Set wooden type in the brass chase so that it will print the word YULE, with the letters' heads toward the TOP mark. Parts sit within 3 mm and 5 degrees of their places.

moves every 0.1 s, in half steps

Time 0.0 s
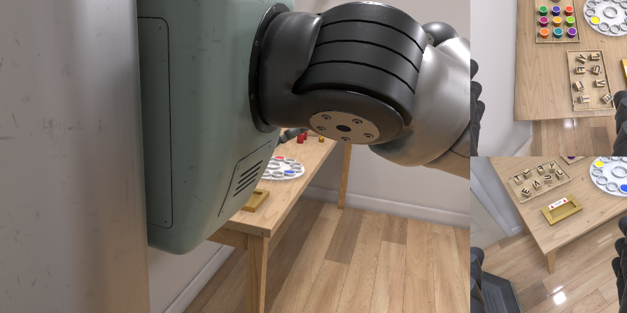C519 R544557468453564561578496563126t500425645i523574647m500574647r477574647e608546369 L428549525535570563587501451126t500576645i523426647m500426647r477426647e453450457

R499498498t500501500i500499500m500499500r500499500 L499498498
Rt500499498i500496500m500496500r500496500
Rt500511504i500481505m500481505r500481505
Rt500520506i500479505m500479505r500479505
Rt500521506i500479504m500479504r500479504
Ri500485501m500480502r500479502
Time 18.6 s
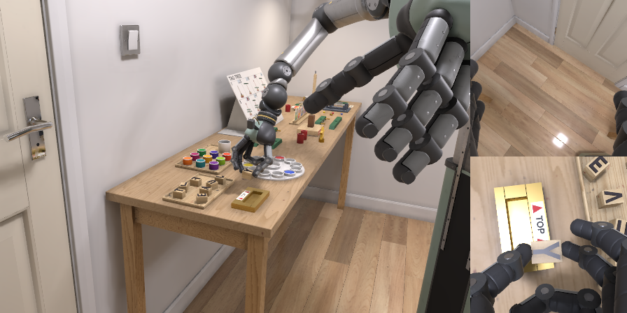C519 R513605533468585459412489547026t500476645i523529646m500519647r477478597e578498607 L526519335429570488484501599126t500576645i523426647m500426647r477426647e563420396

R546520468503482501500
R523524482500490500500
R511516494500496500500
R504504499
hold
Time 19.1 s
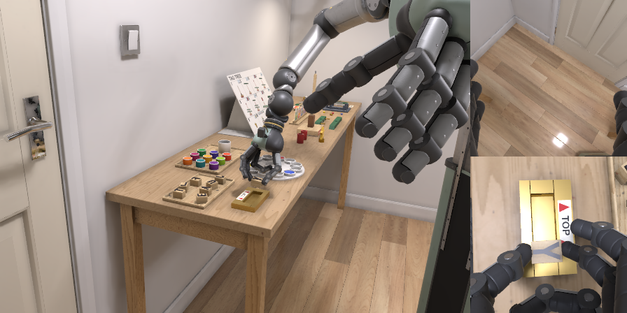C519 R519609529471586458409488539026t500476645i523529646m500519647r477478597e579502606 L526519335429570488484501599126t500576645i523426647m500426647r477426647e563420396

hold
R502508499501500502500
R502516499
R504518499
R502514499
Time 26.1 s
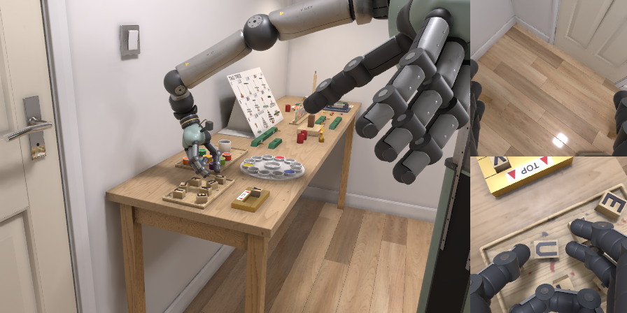C519 R484610541539583460430499429035t500472645i523529646m500525647r477478597e520509550 L526519335429570488484501599126t500576645i523426647m500426647r477426647e564420396

hold
hold
hold
R506496498
hold
hold
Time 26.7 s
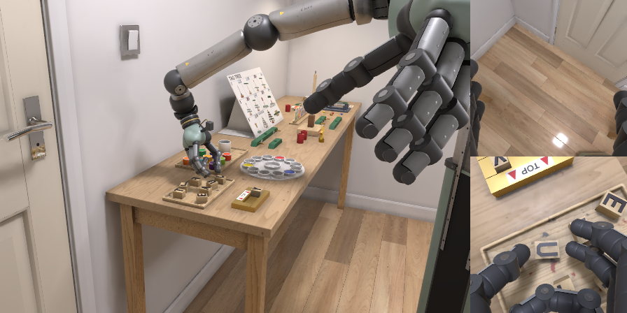C519 R485610541539583460430500429035t500472645i523529646m500525647r477478597e521509550 L526519335429570488484501599126t500576645i523426647m500426647r477426647e564420396

R506500500
R508510497
R509520497502502499500
R508522497
R504518499
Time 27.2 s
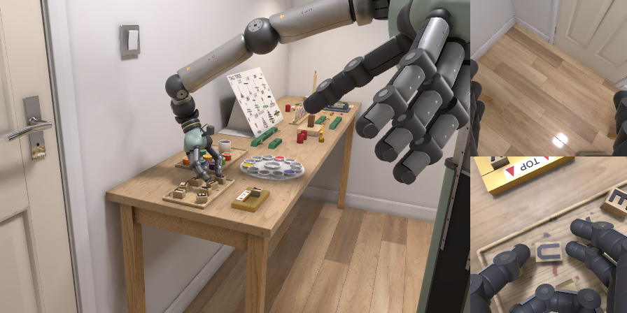C519 R485613541540583461429500430035t500472645i523529646m500525647r477478597e521511549 L526519335429570488484501599126t500576645i523426647m500426647r477426647e564420396

R504516499
R504514499
R504512499
R504510501
R504504499
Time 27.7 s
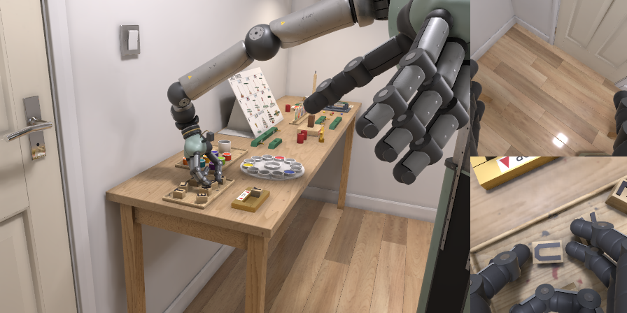C519 R485618541540583461429501430035t500472645i523529646m500525647r477478597e522515546 L526519335429570488484501599126t500576645i523426647m500426647r477426647e564420396

R504500499
hold
hold
Rt500503500m500493500
hold
hold
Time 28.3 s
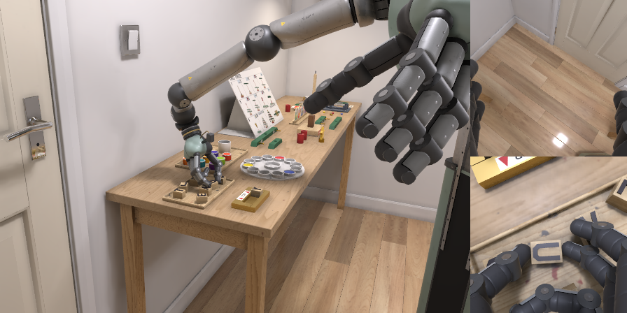C519 R485618541539583461429500430028t500474645i523529646m500520647r477478597e522516546 L526519335429570488484501599126t500576645i523426647m500426647r477426647e564420396

hold
Rt500503500m500496499
Rt500504501m500495499
Rt500506501m500493499
Rt500506500m500492498
Rt500507499m500491498
Rt500506497m500490497
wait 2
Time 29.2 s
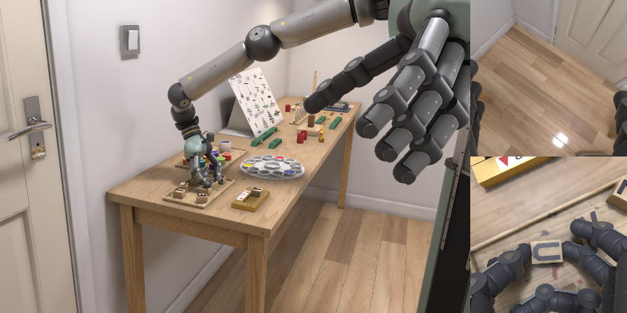C519 R485618541539583461429500430026t500476645i523529646m500519647r477478597e522516546 L526519335429570488484501599126t500576645i523426647m500426647r477426647e564420396

R504480499
R506460498497502499500
R511448496494508496500
R523448492492516494500e509460566
R532458489487524494500e529460600
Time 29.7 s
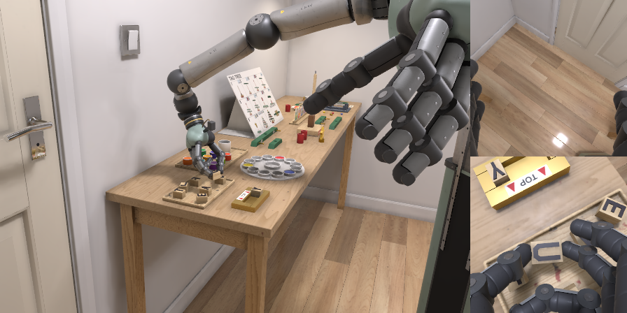C519 R487608540538580454423499436026t500476645i523529646m500519647r477478597e522508555 L525519335429570488484501599126t500576645i523426647m500426647r477426647e564420396

R538472487485532492500e548478606
R543484484485536492500e565500603
R541490482486538496500e581514600
R540494481489540499500
R540494481492540503500
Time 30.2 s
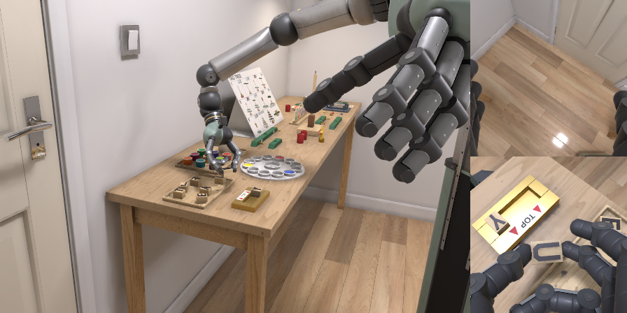C519 R497605535521573435406497465026t500476645i523529646m500519647r477478597e542507584 L526519335429570488484501599126t500576645i523426647m500426647r477426647e564420396

R540496481495540504500
R542498480497540505500
R544498479502542506500
R541498478504542505500
R541500476508540504500
